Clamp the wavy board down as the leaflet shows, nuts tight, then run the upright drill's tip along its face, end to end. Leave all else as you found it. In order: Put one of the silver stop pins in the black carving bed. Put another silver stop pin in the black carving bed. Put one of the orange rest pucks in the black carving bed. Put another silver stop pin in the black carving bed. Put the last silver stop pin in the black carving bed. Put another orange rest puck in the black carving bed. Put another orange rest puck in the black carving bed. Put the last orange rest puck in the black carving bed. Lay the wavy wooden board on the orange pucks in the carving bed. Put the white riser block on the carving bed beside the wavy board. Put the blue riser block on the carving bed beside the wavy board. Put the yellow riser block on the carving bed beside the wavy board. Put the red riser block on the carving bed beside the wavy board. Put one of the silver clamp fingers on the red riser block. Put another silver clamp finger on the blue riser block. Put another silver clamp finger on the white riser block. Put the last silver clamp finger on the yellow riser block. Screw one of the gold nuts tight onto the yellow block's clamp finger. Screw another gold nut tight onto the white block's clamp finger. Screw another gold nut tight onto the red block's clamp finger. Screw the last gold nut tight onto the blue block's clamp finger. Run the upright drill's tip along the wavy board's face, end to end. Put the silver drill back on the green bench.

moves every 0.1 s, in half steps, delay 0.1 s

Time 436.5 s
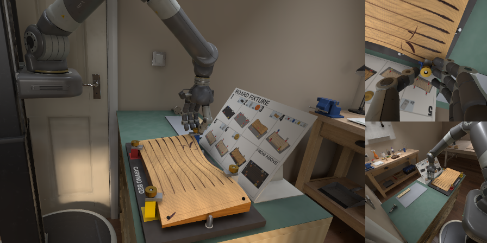C518 R520573463500600500435500576028t500473676i530525678m500525678r470525678e445444439

R498500500500436500500t500502499i500499500m500499500r500500499
R500502498500482500500t500506498i500499499m500498499r500499499
R500502502500538500500t500509496i500497498m500495498r500497499e501490522
R500500502500582500500t500506498i500498499m500496498r500498500
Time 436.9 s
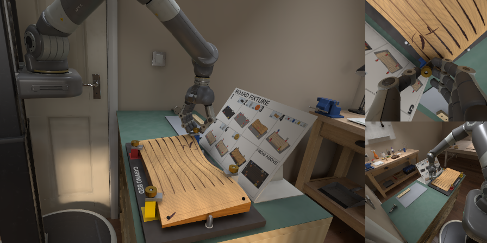C518 R520573463500600500414500551024t500476676i530521678m500523678r470522677e445447433

R498498502500602500500
R498498502500606500500t500506498m500495499
R500498502500606500500t500507498i500499500r500499500
R500498502500606500500t500509497i500498499m500494498r500498499
